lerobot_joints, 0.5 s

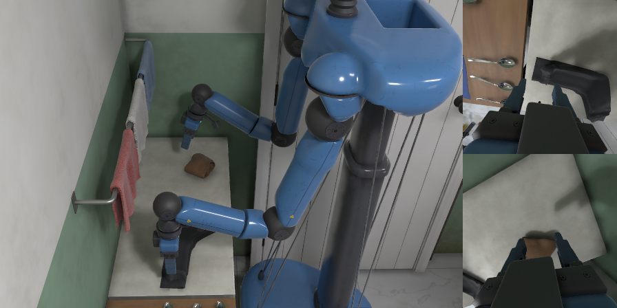R joints 18 -1 118 1 -101 -3, 452 -333 892, 26 -7 -96, -26 -97 0, 60. L joints 5 9 105 0 -114 -5, 480 247 884, 0 0 -100, -1 -100 0, 55. Torso joints 698. Base. Camera 364 1187 2014, -4 -79 -62, -100 4 2
{"right_j1.pos": 17.8, "right_j2.pos": -1.3, "right_j3.pos": 117.7, "right_j4.pos": 0.5, "right_j5.pos": -100.7, "right_j6.pos": -2.7, "right_grip.pos": 64, "left_j1.pos": 4.6, "left_j2.pos": 9.5, "left_j3.pos": 104.7, "left_j4.pos": 0.2, "left_j5.pos": -114.1, "left_j6.pos": -5.0, "left_grip.pos": 59, "t1.pos": 698.3, "forward.pos": 0.0, "left.pos": 0.0, "turn_left.pos": 0.0}

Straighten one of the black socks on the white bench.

{"right_j1.pos": 17.8, "right_j2.pos": -1.3, "right_j3.pos": 117.7, "right_j4.pos": 0.5, "right_j5.pos": -100.7, "right_j6.pos": -2.7, "right_grip.pos": 64, "left_j1.pos": 6.2, "left_j2.pos": 8.2, "left_j3.pos": 98.9, "left_j4.pos": 3.4, "left_j5.pos": -107.6, "left_j6.pos": -7.6, "left_grip.pos": 59, "t1.pos": 698.3, "forward.pos": 0.0, "left.pos": -0.1, "turn_left.pos": 0.0}
